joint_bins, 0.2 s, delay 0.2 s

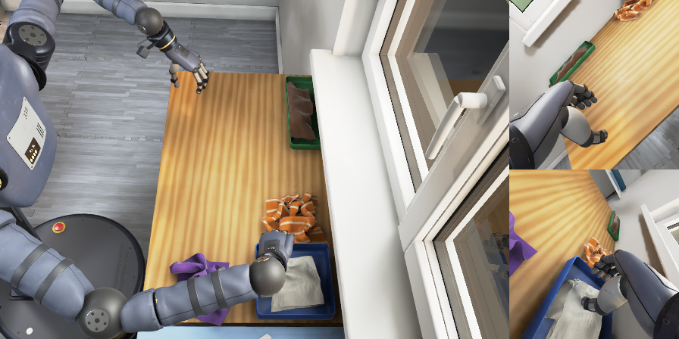R joints 66 30 -49 55 94 -75 -82, 680 -190 837, 26 8 -96, -1 100 8, 48, tips 15 16 124, 21 78 125, 4 79 125, -13 79 122, -27 81 109. L joints 58 96 -70 126 74 -43 23, 428 370 852, 0 -3 -100, -97 25 0, 56, tips 15 -12 124, 21 -82 125, 4 -82 125, -13 -83 122, -27 -85 109. Torso joints 590. Base. Camera 577 -668 1846, 4 59 -80, 100 0 5

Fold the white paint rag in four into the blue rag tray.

124 126 128 124 127 131 123 131 128 128 128 128 128 128 128 128 128 128 128 128 128 129 128 128 128 128 128 128 128 128 149 128 128 128 128 128 128 128 128 128 128 128 128 128 128 128 128 128 128 128
